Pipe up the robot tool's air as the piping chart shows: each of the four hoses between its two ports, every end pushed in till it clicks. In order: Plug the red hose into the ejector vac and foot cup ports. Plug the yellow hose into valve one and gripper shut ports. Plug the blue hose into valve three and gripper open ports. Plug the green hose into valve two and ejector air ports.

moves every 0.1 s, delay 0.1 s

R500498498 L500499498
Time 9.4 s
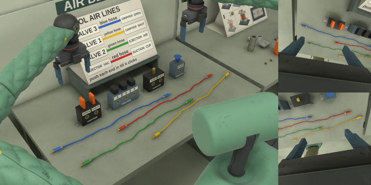C539 R558684572500600500576500565110e672629514 L438690504500600500576500565110e397653386

B496498502
B485493507
B471485514
B459479519
B451475523
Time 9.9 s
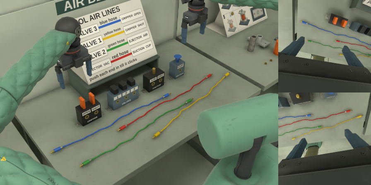C539 R560685569500600500574500567110e675630513 L441691498500600499574500567110e402653380

B449473524
B453475522
B460480519
B472486514
B487493506
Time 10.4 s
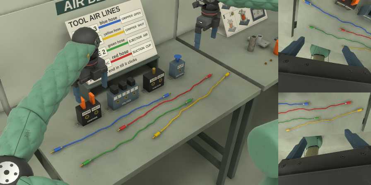C539 R571684557500600500569500573110e688629511 L458690477500600500569500573110e429654355

hold
hold
hold
hold
hold
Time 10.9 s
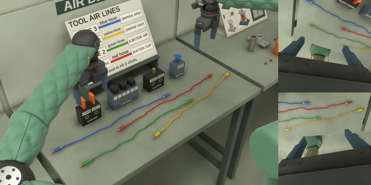C539 R571685557500600500568500573110e690629511 L458691477500600500568500573110e430654354

hold
hold
hold
R502505503501506501495 L503504502501495501495
R505511508502512502488 L507509506502490502488
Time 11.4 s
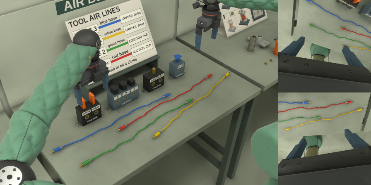C539 R571684557500600500569500573110e690629511 L459691477500600500568500573110e430653354

R508517513503516502500 L510514509502486503500
R508519516503518502494 L510517511502484503492
R507520516503520502500 L509519511502483503500
R506519516503520502493 L508519511502482503493
R506519516504520502500 L508518510502482503500e506499518
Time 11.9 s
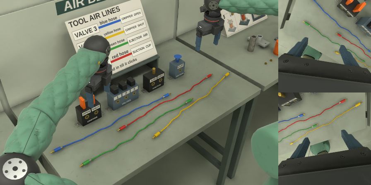C539 R575695565497600505588500548085e692632511 L463699483494600502546501589084e432653359

R507519516504519501493 L509518510502483503493
R509520516504520501500 L509518510502483503500
R509520516504520501493 L510518511501483504494
R508520516504519501500 L509518511501483504500
R508519516504519500494 L509517510501483504493
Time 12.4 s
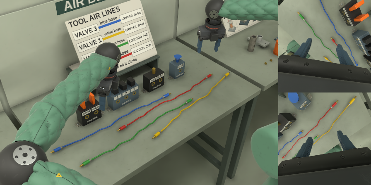C539 R579707575498599513599500512071e692632511 L468710489487599501513501599071e435652368

R508520516504520500500 L509518510501482504500
R508519515505520500493 L509518510501483504493e511500527
R508519515504519499500 L510518510500483503500e512500527
R509519516504519499493 L510517509500483503493
R509520516504520499500 L510518509499482504500
